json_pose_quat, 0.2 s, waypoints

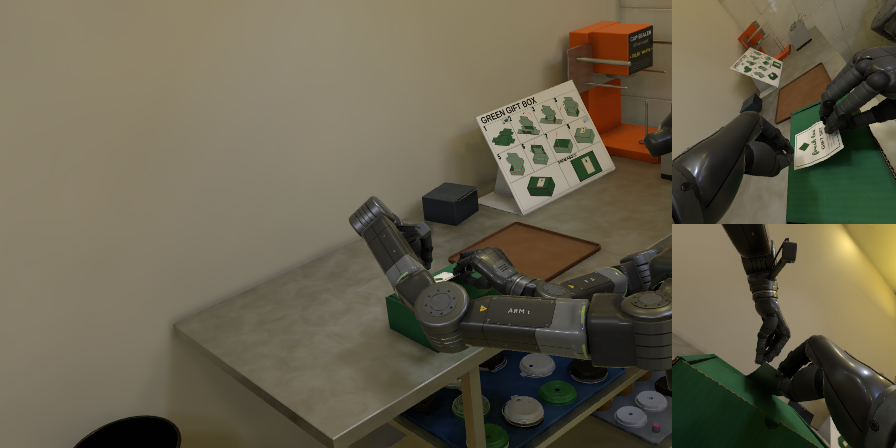R 579 119 122, 90 -2 -44, 44 6 90, 0, tips 15 43 123, 21 53 125, 4 52 125, -12 46 121, -27 50 109. L 662 149 131, 6 -20 -98, -29 93 -21, 0, tips 15 -41 124, 22 -52 126, 4 -50 125, -12 -51 122, -28 -53 109. Base. Camera -551 1175 914, 77 -52 -38, -60 -79 -14
{"right": {"position": [0.579, 0.119, 0.122], "rotation": [0.391, 0.587, 0.613, 0.356], "gripper": 0.000, "thumb": [0.015, 0.043, 0.123], "index": [0.021, 0.053, 0.125], "middle": [0.004, 0.052, 0.125], "ring": [-0.012, 0.046, 0.121], "little": [-0.027, 0.050, 0.109]}, "left": {"position": [0.662, 0.149, 0.131], "rotation": [0.015, -0.150, 0.983, -0.106], "gripper": 0.000, "thumb": [0.015, -0.041, 0.124], "index": [0.022, -0.052, 0.126], "middle": [0.004, -0.050, 0.125], "ring": [-0.012, -0.051, 0.122], "little": [-0.028, -0.053, 0.109]}, "base": [0.000, 0.000, 0.000]}

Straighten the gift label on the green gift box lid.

{"right": {"position": [0.576, 0.119, 0.110], "rotation": [0.390, 0.585, 0.616, 0.357], "thumb": [0.016, 0.055, 0.119], "index": [0.020, 0.042, 0.120], "middle": [0.005, 0.046, 0.121], "ring": [-0.012, 0.047, 0.121], "little": [-0.028, 0.051, 0.109]}, "left": {"position": [0.661, 0.131, 0.106], "rotation": [0.016, -0.151, 0.983, -0.104], "thumb": [0.015, -0.045, 0.123], "index": [0.020, -0.048, 0.125], "middle": [0.004, -0.049, 0.125], "little": [-0.028, -0.054, 0.109]}}
